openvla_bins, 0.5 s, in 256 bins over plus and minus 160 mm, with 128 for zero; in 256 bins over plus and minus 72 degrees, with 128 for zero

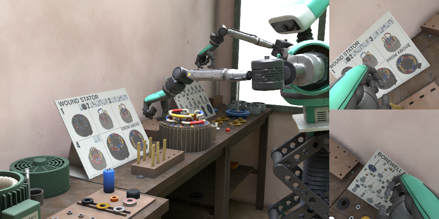R 222 -218 2183, 10 99 13, -88 3 47, 12, tips 18 28 107, 17 67 107, 7 43 74, -10 40 65, -22 39 59. L -40 45 1534, -12 97 23, 87 21 -44, 7, tips 17 -31 107, 18 -63 108, 7 -44 74, -10 -40 66, -22 -39 59. Base. Camera 1250, 1 -98 -18

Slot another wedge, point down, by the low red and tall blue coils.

128 128 128 128 128 128 32 128 128 128 128 128 128 128 128 128 128 128 128 128 128 128 116 163 118 128 126 128 19 128 128 128 128 128 128 128 128 128 128 128 128 128 128 128 128 128 128
